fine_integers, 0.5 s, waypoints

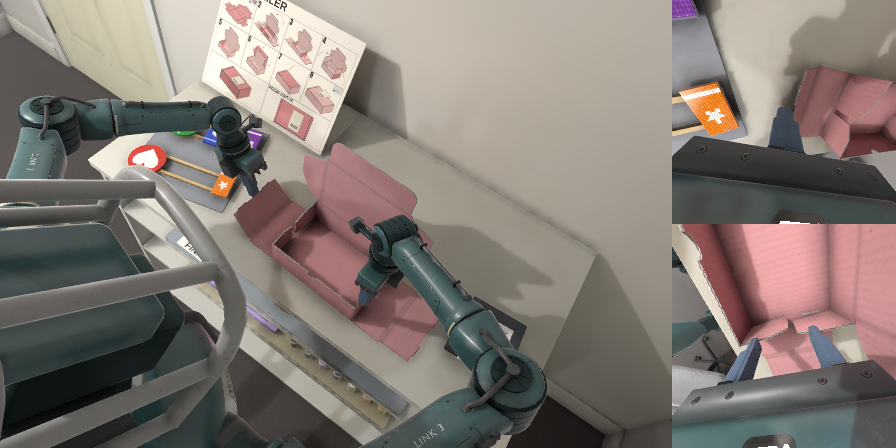R 481 -93 78, 0 0 -100, 100 1 0, 67. L 500 270 55, 1 -32 -95, 0 -95 32, 0. Base. Camera 65 -217 968, 46 26 -85, 62 -78 9
48102,-9296,7774,22141,22280,5,6705,50003,26957,5489,28209,33,69,0,0,0,0

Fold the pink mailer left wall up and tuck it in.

48026,-9400,6878,22175,22253,-121,6748,50245,22529,8397,28480,-58,1880,5175,-32,28,0
